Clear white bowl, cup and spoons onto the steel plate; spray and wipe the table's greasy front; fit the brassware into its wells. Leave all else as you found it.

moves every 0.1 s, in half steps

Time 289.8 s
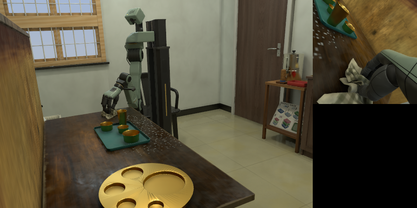C514 R418611633470595489456477414013t519537649i531567651m508571651r487548580e453627724

Rt501507499i500492499m500494499
Rt501502499i499491498m500493499
Rt501512497m500494497
Rt503525492i496488495m499488494r500500497
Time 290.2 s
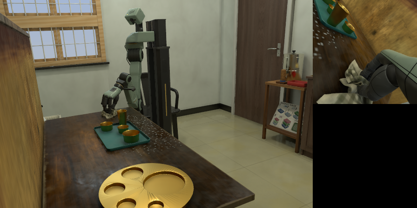C514 R418611633470595489456476414008t518538649i532563651m509568651r487548580e453627724

Rt505537486i495483492m498484491r500500496
Rt506538484i494481491m498483491
Rr500500496
Rt506536485
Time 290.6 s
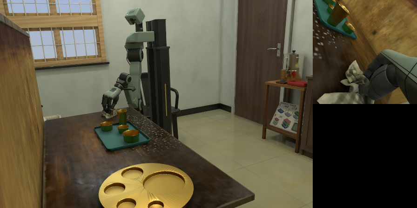C514 R418611633470595489456476414004t516541648i524564651m507565649r487548574e453627724

Ri501479491r500500497
R500500500i502478491r500501497
R509490498497500500500t508537484m500485492r500501497
R516480495494500499500r500501497
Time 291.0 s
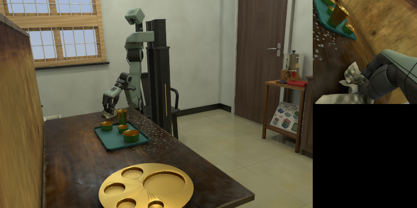C514 R419610633471595488456475414003t519541649i531562651m510565649r487549571e453627724

R527468493492500496500t506537484r500501497
R537462490489500495500t505538484m496484492
R552470487488498497500r500501498
R564482483486498495500r500502499
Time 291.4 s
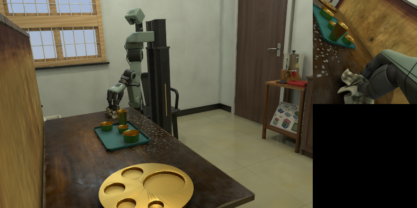C514 R429603630473594480455469416003t519541649i532562651m510565650r487551568e455627721

R572492480485498493500
R576498479485498493500
R575502480485500493500m497483491
R567502480486500495500i493479491
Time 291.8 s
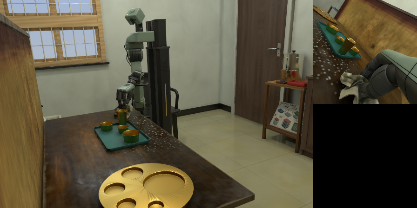C514 R445602625478592469454462420003t519542649i532562651m512565650r487552567e460627723

R551500485490498497500t505538483
R535500490493498498500
R516500495t505539483
R504500499499498498500
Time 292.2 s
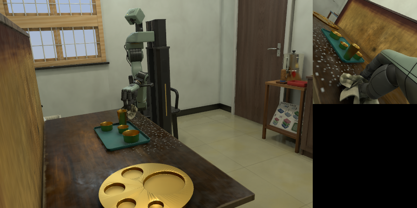C514 R452602623479591465454459421003t519541649i533561651m512565650r487552567e462627724

hold
hold
hold
hold
hold
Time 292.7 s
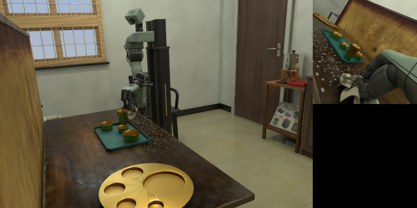C514 R452602623479591465454459421003t519541649i533561651m512565650r487552567e462627724

R498500501
hold
hold
hold
R507512492502502499500
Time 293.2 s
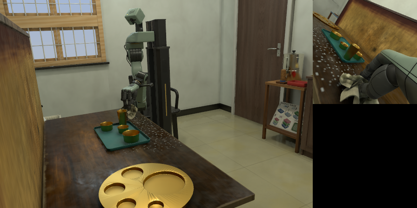C514 R452602623479591465454459421003t519541649i533561651m512565650r487552567e462627724

R515524484505504496500
R522534476506504495500
R526540471508504497500
R529532462506502498500m495483491
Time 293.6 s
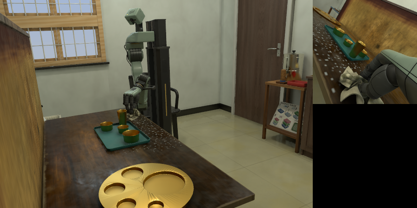C514 R456610618481593470451464421003t519541649i532561651m511565650r487552567e464627722

R529520452
R532510439499500498500
R537506428497500500500m498483491
R539506422497500502500
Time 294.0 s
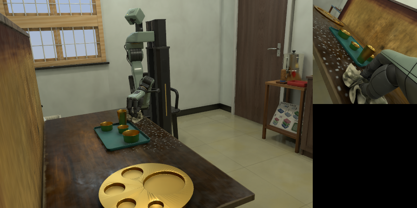C514 R464612605481594470450465421002t518541649i532561651m508565650r487552567e467623712

R538506420495500504500
R538506420494498502500
R537506418496498501500
R537506418496498501500
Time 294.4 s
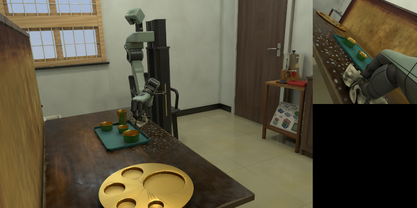C514 R472612587479592468451462422002t518541649i532561651m509565650r487552567e473617701

R538506420494496502500t506539483
R536506421496490501500
R535506420497484500500
R535506420497482500500
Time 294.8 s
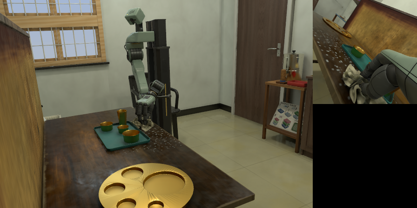C514 R480612569480591465456459420002t518541649i532561651m509565650r487552567e477609690

R535506420497482500500
R535506420499478498500
R532506419499474498500
R531506420497470500500
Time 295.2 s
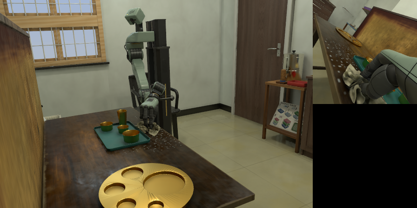C514 R488612551485591462470459414002t518541649i532561651m509564650r487552567e478599679

R531506420497468500500
R530506423497466500500
R528506427498466497500
R526506437498468497500
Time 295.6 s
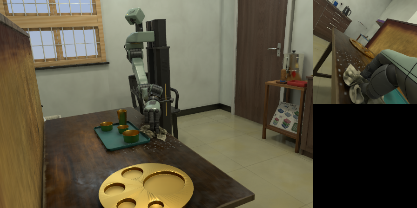C514 R496612534495591459491459409002t519541649i532561651m509564650r487552567e477586668

R518506450499472498500
R509506471499484498500
R500506493
R490506517497508500500
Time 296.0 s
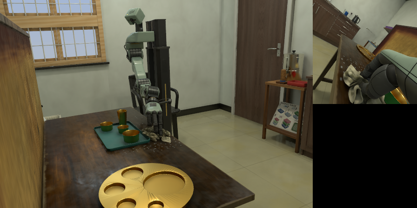C514 R499612527501591459502458409002t520541649i532561651m509564650r487552567e475578662

R480506537499520498500
R473506557500528500500
R469506570501532502500
R467506576501532502500
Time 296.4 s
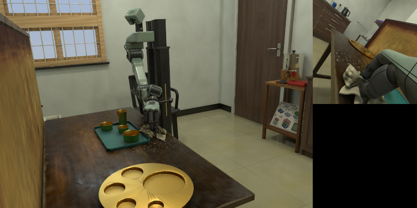C514 R494612538493591458485458411002t519541649i532561651m509564650r487552567e477591672

R462506580503532500500
R463506582503532500500
R463506582504530502500
R463506582504524502500
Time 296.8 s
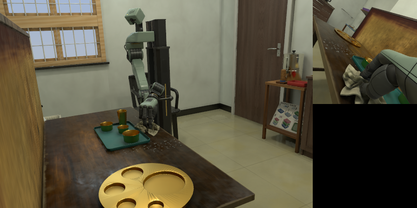C514 R485612556485591461465458416002t518541649i532561651m509564650r487552568e477603683

R461506583504520502500
R460506584503518500500
R461506583503518500500
R461506583506514501500
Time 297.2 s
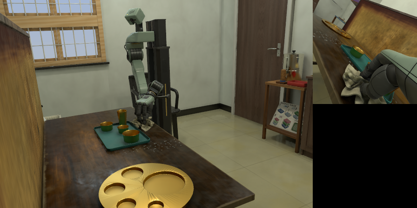C514 R477612574480591463454458422002t518542649i532561651m509564650r487552567e475612694

R463506582507508500500
R460506581507504500500
R459506582508502497500
R460504584508500497500
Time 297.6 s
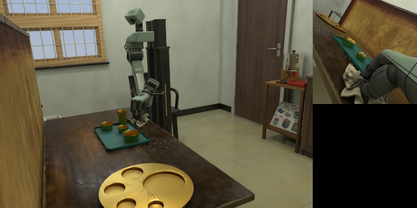C514 R469612592480592467451461422002t518542649i532561650m509564650r487552567e471619705

R460504581507500500500
R464506573507502500500
R469506562506502498500
R482504536
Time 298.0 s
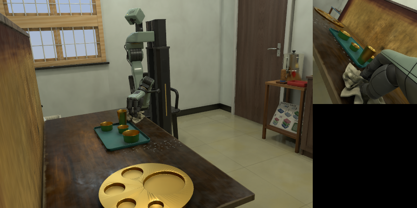C514 R462612608482593469450464421002t518541649i532561650m509564650r487552567e466624715

R495504504
R512506469501500502500
R526506444500500503500
R532506429498500501500
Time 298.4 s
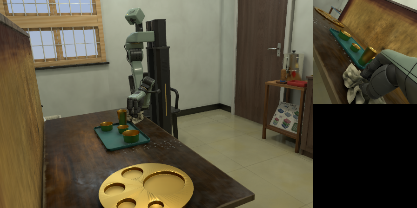C514 R464612602480593469450464421002t517541649i532561650m509564650r487552567e468622711

R536506421497500502500
R540506419495500504500
R540506419
R538506420496496501500
